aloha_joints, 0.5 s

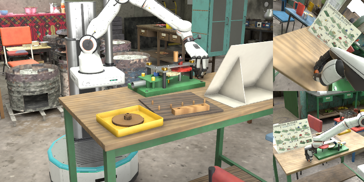R joints -64 30 94 -60 51 74, 438 558 -2, 0 -1 -100, 99 14 0, 12, tips 21 48 178, 34 80 179, 9 81 179, -14 57 94, -31 56 84. Torso joints 405. Base. Camera 1936 -417 440, -89 34 -29, 36 93 -1
[-1.124, 0.529, 1.634, -1.047, 0.896, 1.284, 0.09, 0.021, 0.048, 0.178, 0.034, 0.080, 0.179, 0.009, 0.081, 0.179, -0.014, 0.057, 0.094, -0.031, 0.056, 0.084, 0.405, 0.000, 0.000, 0.000]

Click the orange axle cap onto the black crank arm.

[-1.124, 0.533, 1.631, -1.050, 0.902, 1.290, 0.00, 0.023, 0.071, 0.169, 0.031, 0.070, 0.175, 0.008, 0.073, 0.174, -0.014, 0.057, 0.086, -0.029, 0.057, 0.077, 0.405, 0.000, 0.000, 0.000]
